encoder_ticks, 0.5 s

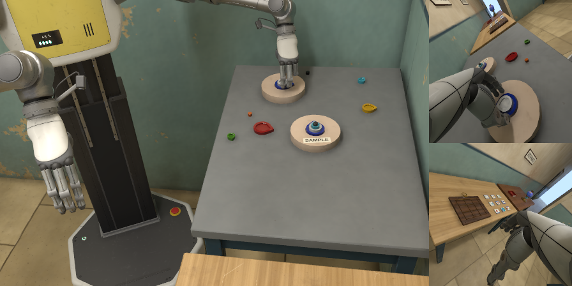R joints 74 43 -60 114 -129 94 -100, 560 -45 316, 0 0 -100, 100 0 0, 104, tips 9 -10 133, 25 112 135, 7 113 135, -11 113 131. L joints -53 27 49 104 91 -69 -68, 34 645 51, 0 0 -100, -97 24 0, 50, tips 13 -18 134, 26 -84 135, 7 -84 135, -11 -43 71. Torso joints 862. Base. Camera 1315 80 984, -74 17 -65, 30 95 -9
2892,2540,1360,3350,576,3114,911,104,9,-10,133,25,112,135,7,113,135,-11,113,131,1445,2357,2601,3237,3080,1262,1269,50,13,-18,134,26,-84,135,7,-84,135,-11,-43,71,862,0,0,2048

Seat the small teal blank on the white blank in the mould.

2893,2539,1360,3349,576,3114,911,104,9,-10,133,25,112,135,7,113,135,-11,113,131,1478,2410,2644,3183,3027,1319,1465,38,14,-23,134,26,-79,135,7,-80,136,-12,-43,71,862,0,0,2048
